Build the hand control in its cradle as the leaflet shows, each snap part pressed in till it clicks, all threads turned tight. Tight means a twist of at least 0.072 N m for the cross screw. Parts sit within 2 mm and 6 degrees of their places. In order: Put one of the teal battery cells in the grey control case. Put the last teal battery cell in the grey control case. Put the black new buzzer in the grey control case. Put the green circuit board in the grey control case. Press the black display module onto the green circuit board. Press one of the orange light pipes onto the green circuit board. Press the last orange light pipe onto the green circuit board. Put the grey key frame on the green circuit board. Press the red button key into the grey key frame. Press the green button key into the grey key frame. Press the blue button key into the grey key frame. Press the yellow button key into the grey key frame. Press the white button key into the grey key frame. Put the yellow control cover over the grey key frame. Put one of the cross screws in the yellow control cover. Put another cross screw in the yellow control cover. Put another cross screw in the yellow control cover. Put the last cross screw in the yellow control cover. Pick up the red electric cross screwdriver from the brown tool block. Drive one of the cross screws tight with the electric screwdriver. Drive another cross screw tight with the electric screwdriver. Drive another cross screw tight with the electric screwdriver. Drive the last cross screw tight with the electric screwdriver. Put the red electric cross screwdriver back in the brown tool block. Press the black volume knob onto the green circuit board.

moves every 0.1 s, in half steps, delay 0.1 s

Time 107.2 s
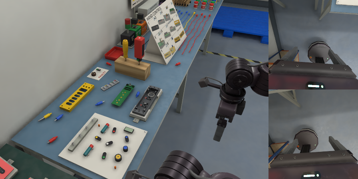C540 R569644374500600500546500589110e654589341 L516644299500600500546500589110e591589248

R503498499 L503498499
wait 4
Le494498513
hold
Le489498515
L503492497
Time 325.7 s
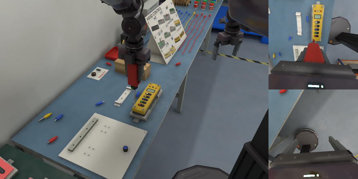C540 R610645489500600500594500533110e649589407 L497629425500600500588500452042e465520371

L503518499
L503512499
L501510498
L501510498
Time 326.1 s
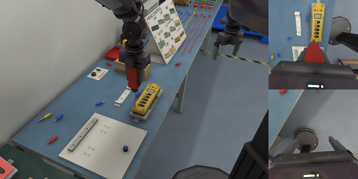C540 R610645489500600500594500533110e649589407 L498633425500600499588500452042e465521373

hold
hold
L501512498
hold
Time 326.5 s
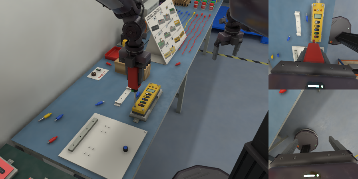C540 R610645489500600500594500533110e649589407 L498633425500600499588500452042e465521374

hold
hold
hold
hold
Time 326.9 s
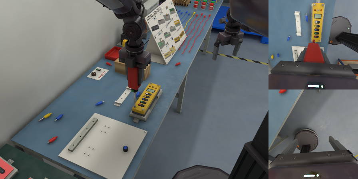C540 R610645489500600500594500533110e648589407 L498633425500600499588500452042e465521374

L502512496
hold
hold
hold
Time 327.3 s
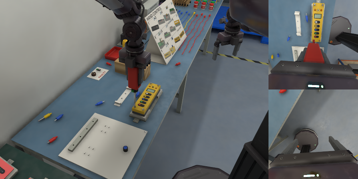C540 R610645489500600500594500533110e648589407 L498633425500600499588500452042e465521374

hold
L501512498
hold
hold
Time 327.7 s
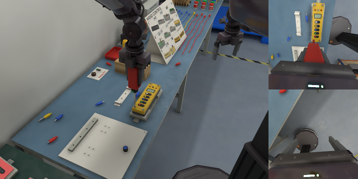C540 R610645489500600500594500533110e648589407 L498633425500600499588500452042e465521374

hold
hold
hold
hold
